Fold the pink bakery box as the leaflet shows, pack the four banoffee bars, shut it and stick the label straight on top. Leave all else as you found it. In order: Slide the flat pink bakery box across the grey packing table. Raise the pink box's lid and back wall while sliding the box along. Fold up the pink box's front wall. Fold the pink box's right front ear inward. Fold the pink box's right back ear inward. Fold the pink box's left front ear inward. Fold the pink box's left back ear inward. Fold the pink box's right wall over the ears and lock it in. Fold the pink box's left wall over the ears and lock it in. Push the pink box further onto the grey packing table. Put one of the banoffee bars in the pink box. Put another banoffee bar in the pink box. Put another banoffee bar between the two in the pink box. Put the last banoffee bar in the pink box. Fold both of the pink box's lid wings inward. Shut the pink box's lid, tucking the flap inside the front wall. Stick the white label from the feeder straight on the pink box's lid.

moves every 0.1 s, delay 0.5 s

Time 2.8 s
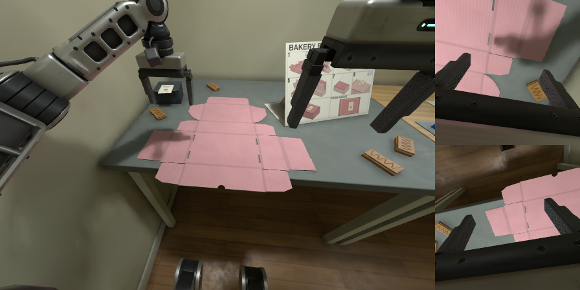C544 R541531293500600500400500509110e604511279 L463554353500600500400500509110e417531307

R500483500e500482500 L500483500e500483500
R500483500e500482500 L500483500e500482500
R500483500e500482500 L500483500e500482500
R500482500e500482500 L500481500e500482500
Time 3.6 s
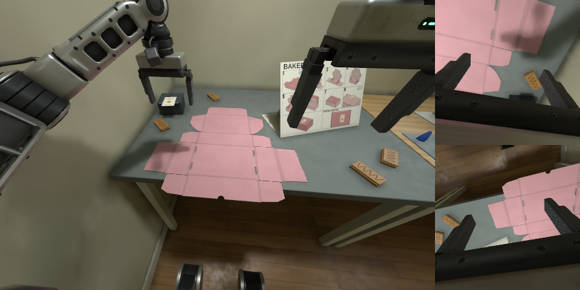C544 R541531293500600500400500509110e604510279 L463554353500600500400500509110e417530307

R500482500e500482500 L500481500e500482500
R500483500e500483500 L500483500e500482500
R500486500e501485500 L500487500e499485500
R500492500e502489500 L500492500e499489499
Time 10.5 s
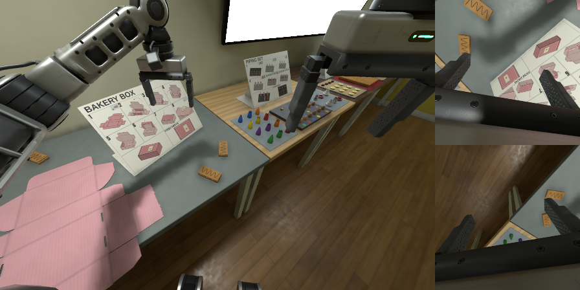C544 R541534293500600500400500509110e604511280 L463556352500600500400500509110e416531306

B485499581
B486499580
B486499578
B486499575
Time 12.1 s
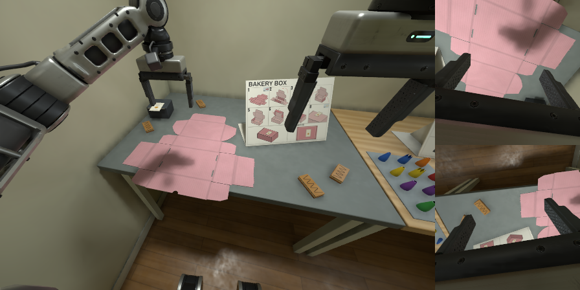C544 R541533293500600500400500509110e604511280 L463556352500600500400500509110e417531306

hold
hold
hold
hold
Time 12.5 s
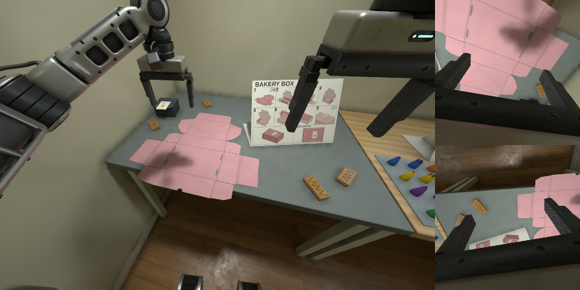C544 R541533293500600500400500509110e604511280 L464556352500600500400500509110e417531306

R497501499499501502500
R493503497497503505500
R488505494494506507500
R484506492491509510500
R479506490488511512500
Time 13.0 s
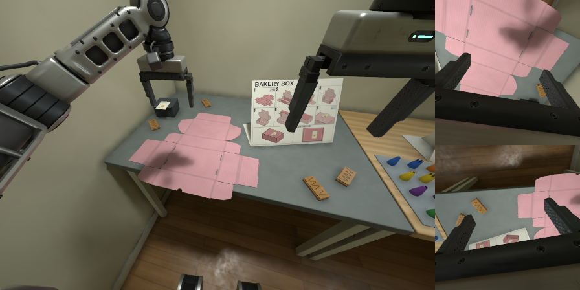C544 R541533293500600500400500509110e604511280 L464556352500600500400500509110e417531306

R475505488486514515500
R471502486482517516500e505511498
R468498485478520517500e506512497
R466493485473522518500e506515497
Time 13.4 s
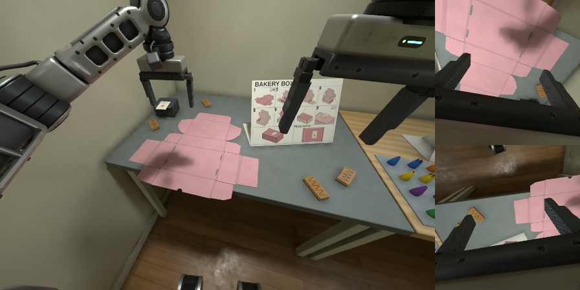C544 R537535291489599492402491518110e605514280 L464556352500600500400500509110e417531306

R466487488469525519500
R466480492464527518500
R467474498458528517500
R470469508453529516500
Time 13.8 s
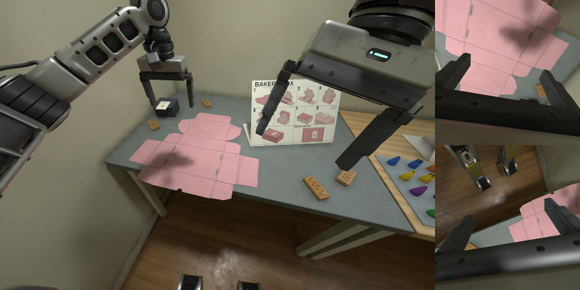C544 R522536284459586470417477550110e606519280 L464556352500600500400500509110e417531306

R476467519449530515500
R482468530445529514500
R489471542441528514500
R497479554438526513500
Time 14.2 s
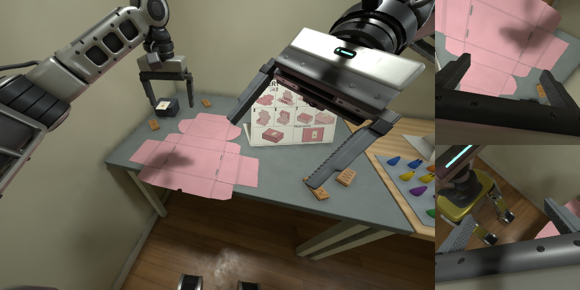C544 R509528281429554456444495583110e609527278 L464556352500600500400500509110e417531306

R505490562436525514500
R513503568435524515500
R521517570435522516500
R527533568436521516500
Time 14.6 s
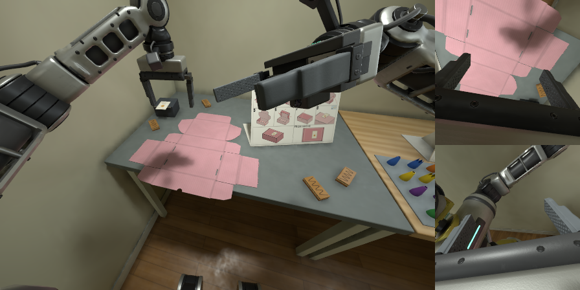C544 R501514294405503470477558578110e612536274 L464556352500600500400500509110e417531306

R531547562437521517500
R534558554440522517500
R536567543444522516500
R537572531447521516500e504512486
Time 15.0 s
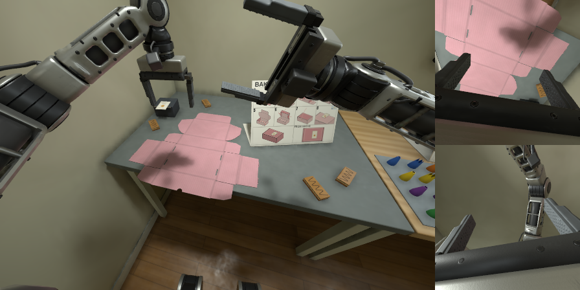C544 R506515322405475518475597504110e614544269 L464556352500600500400500509110e417531306

R536574519451521515500e504508487
R533572509456521513500e503507489
R530568500460520511500e503506490
R528561493465519510500e503504491
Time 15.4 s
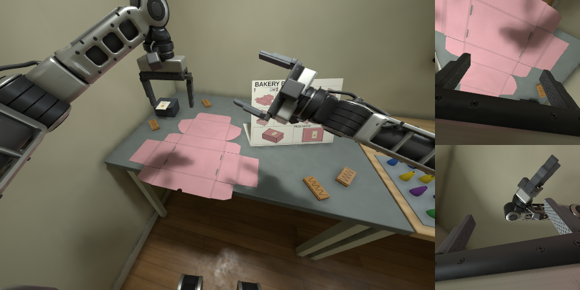C544 R522543347426496567440550437110e616551263 L464556352500600500400500509110e417531306

R524554488470517508500e502505492
R520545487475514506500
R515535487480512504500
R511526489485509502500
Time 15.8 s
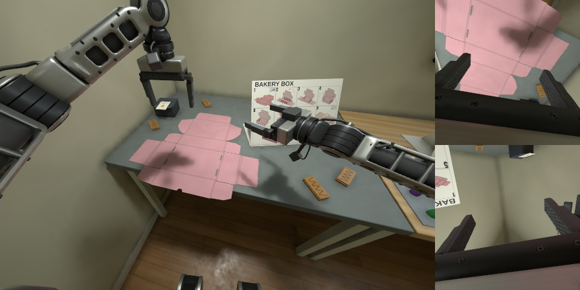C544 R535570351444528578419500442110e618554258 L464556352500600500400500509110e417531306

R507517492490506502500
R504509496495503501500
hold
R500500500
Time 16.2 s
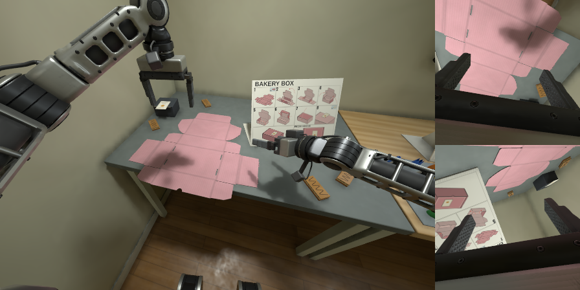C544 R545592344459555573409472469110e619556255 L464556352500600500400500509110e417531306

R500500500
hold
R497501503498502499500 L494507505502501500500e492498497
R491503511494506495500 L480523518507502499500e478498491
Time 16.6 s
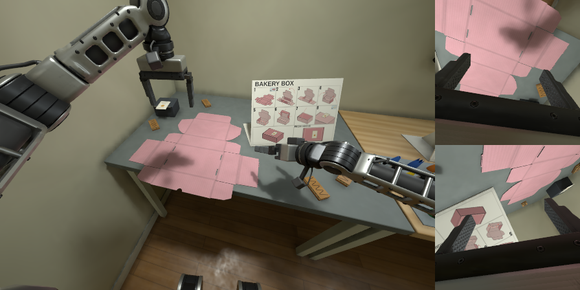C544 R546595343461559570408469475110e619556254 L464556352500600500400500509110e417531306

R485505517491509492500 L467537529511503498500e469505485
R482506519490511492500 L462542533513504497500e470513484
R483506519489512492500 L463542532513504498500e475519484
R484505519489511491500 L463541532513504498500e480523485
R483504518490511491500 L463541533513504498500
R483505517489511491500 L462542533514503498500
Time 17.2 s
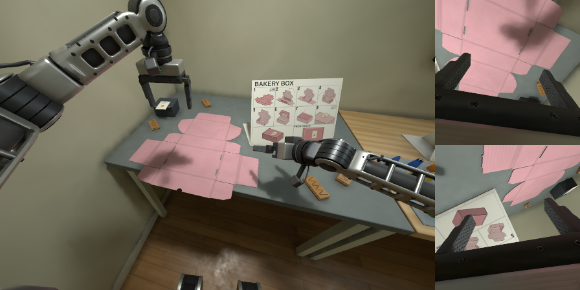C544 R543597347470567568405474484110e613559262 L456565359501600509401500511110e409532303

R483505518489511492500 L463541533514503498500
R483505518490511492500 L463541533514504498500
R486504514492510493500 L468534527512503498500
R492501507495505496500 L482519514
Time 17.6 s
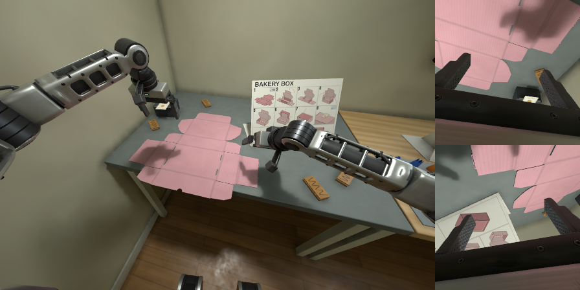C544 R536599354488578561401483502110e598561279 L442581371505597525401501517110e401540297

hold
L501499501501500500500
hold
hold
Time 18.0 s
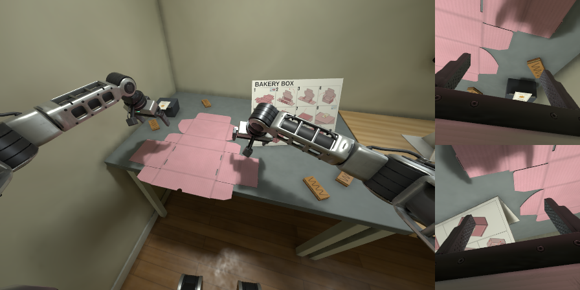C544 R528601362509588547402499522110e579559291 L425600386510589544403500523110e398548293

hold
R503516504500500500460 L503515504500500500460
R504531508500501500460 L505530509500501500460
R504537509500501500460 L507537511500501500460
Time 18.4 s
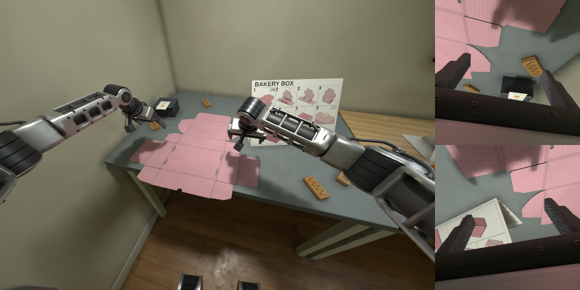C544 R528601363511588545403500523110e577558292 L423601387511588546403500523110e398549293

R503534507501500500460 L505534509500500500460
R502532503501500500460e495509497 L503532503500500500460
R500528501500500500470 L501528500500500500463
R499518499 L500519499
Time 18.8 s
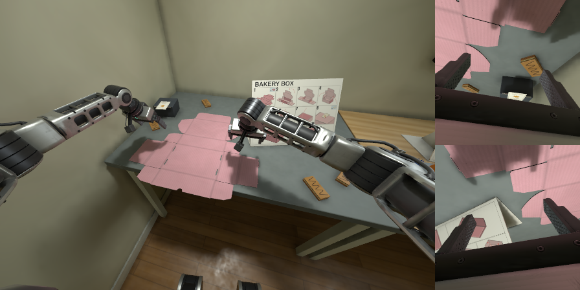C544 R528606364511588545403500523077e576561292 L424606389511588546403500523083e402552295

R500509499 L501509500
R501505500 L500505500
R500505500 L500505500
L500503500
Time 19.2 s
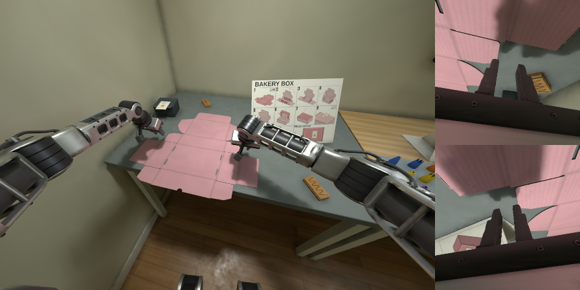C544 R529622367511588546403500524000e573565290 L426622391511588545403500523000e409557297

R500501500
hold
hold
R500503500 L500503500
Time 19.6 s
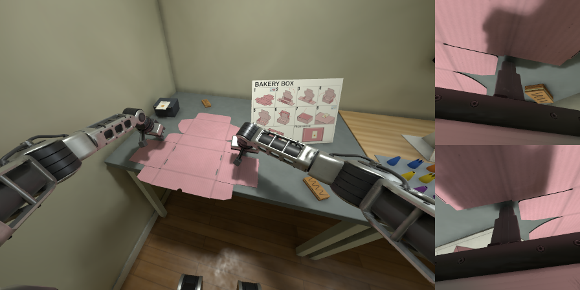C544 R529625366511588546403500523000e573566290 L426625391511588545403500523000e410559297

R500505500 L500505500
L500505500500500500500
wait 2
R496503497 L504504496
R492502493 L506502491
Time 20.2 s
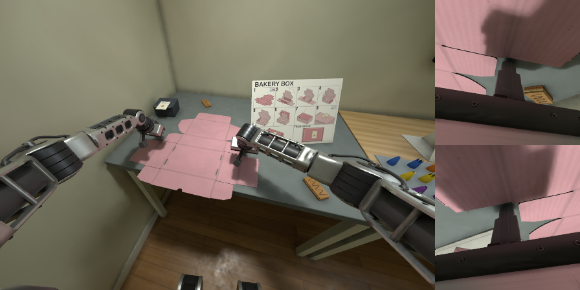C544 R529625367511588546403500523000e572567290 L426625392511588546403500523000e411559298

R488501482 L505502481e479498488
R487501471 L500502472
R490501467 L494502467
R491502469 L492502467
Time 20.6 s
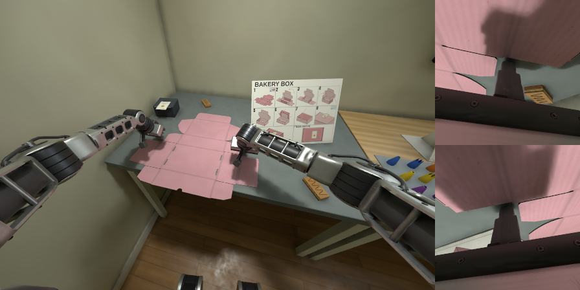C544 R529625366511588546403500524000e572567290 L426625391511588546403500523000e410559297

R492502474 L493502471
R494502479e505502496 L494502478
R498500489 L496501489
R502496498 L497497499
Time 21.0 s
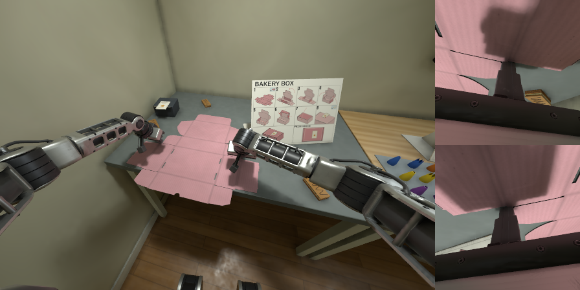C544 R524625355511588546403500523000e576569287 L425625379511588546403500523000e399558289

R504479502 L496479503
R504462502 L496462503
R502470500 L498470501
L500489501
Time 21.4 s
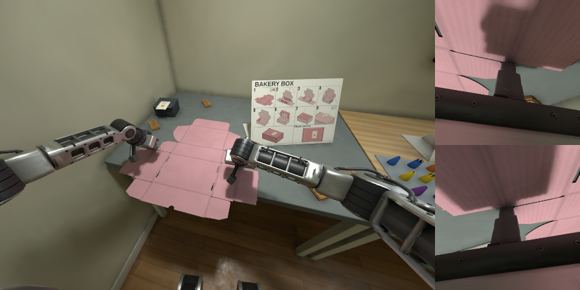C544 R523625347511588546403500523000e578571285 L423625372511588546403500523000e391557283

R500500500
hold
R500500501501500501540 L502500496500501500540
R500499508503498508540 L513502479500501500540
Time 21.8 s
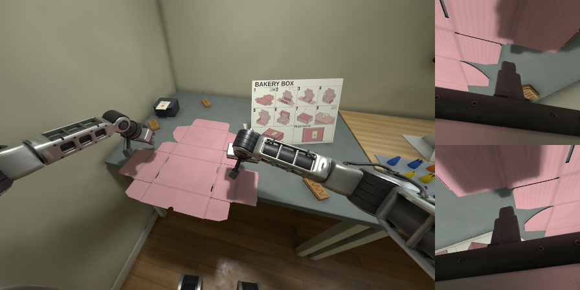C544 R524614348511588546403500523000e580567287 L422614373511588546403500523000e389553282

R501499514504495515540 L525503460499500500540
R502498516505494519540 L532503451499500501540
R502497517506494520533e523501485 L533503450498500501540
R502497517506494519500 L532504451498500500530
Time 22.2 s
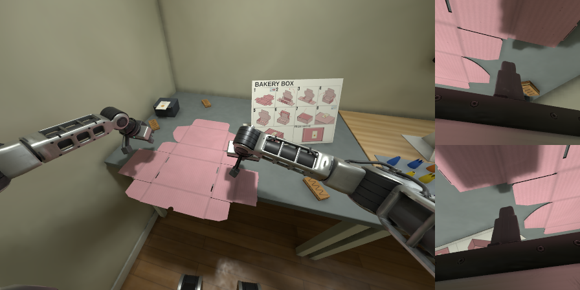C544 R524614348509588547403498523027e581567286 L423614371511588546403500524028e389553282

R502496517506494519500 L532503451
R501496516506494519500 L532503450498500500500e497502495
R502495516506494519500 L532504450
R502496516506494519500 L532504452498500500500
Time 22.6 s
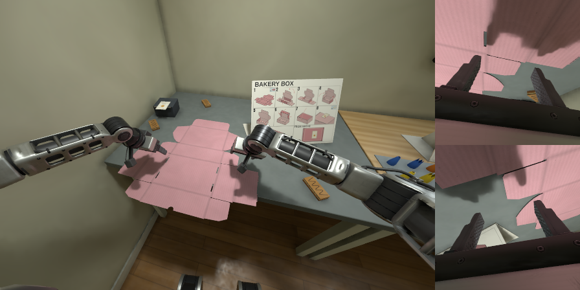C544 R525613356481583553406470513085e589568281 L437615351510589544403500524107e384553275

R502494516506494519500 L531507454
R503495515506494519500 L520516470
R504494516506494519500 L509524487
R503494516506494519500 L502522497
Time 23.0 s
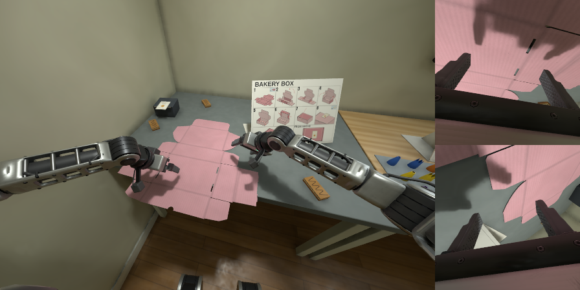C544 R525610363454569556418443501085e595569276 L451616329510590543403500524110e382554272

R502493516506494519500 L500514499
R503494515506494519500 L499509500
R503494513506494518500 L499509500
R501496508505496512500 L500508501
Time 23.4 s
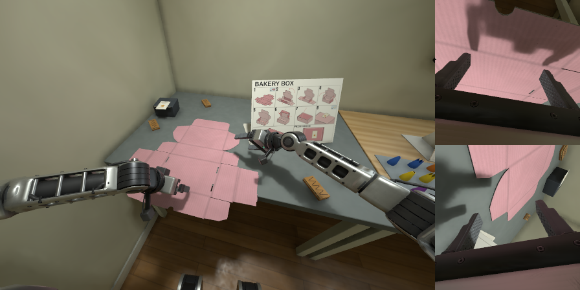C544 R527608369435550556434425491085e595572274 L458622318510590542403500524110e385560272

R498498504502499504497 L500507501
R490498508 L500504501
R481497515 L500502500
R476497519
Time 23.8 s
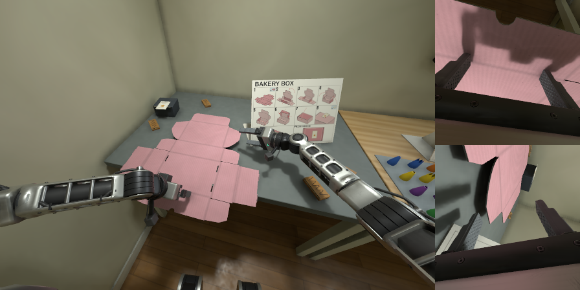C544 R528606376418522552462410478085e583579276 L458627318510590542403500524110e386562271

R477498518500500499460
R487497510500500500460
R496496502500500500460
R502495498500501500460
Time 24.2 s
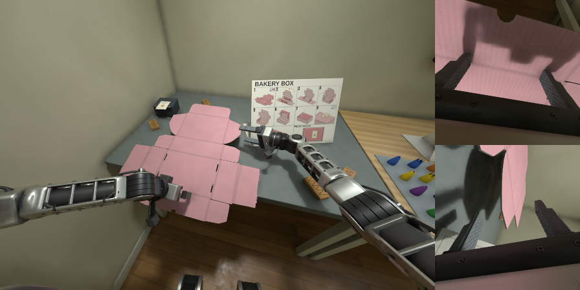C544 R524605379417521552463410477082e576577280 L458629318510590542403500524110e386563271

R502493497500501500487
R502492497
R502492497 L501498502501500500500
R501495498 L507490509507500498500
